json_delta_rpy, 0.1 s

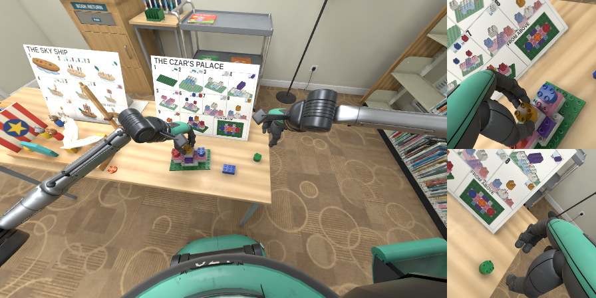R 438 -204 153, 0 0 -100, 100 -6 0, 43, tips 15 18 124, 24 76 126, 7 76 125, -10 40 66, -21 39 59. L 472 77 88, -4 -5 -100, -86 51 1, 25, tips 15 -25 124, 24 -65 126, 7 -65 125, -10 -43 56, -22 -41 51. Base. Camera 139 -10 530, 57 -8 -81, -12 -99 2

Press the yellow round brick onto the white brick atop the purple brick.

{"left": {"position": {"x": 0.3, "y": -0.1, "z": -0.3}, "grip": 0.10, "thumb": {"thumb_x": 0.3, "thumb_y": -2.1, "thumb_z": -0.6}, "index": {"index_x": 0.2, "index_y": 1.0, "index_z": -0.7}, "middle": {"middle_x": -0.3, "middle_y": 1.2, "middle_z": -0.2}}}
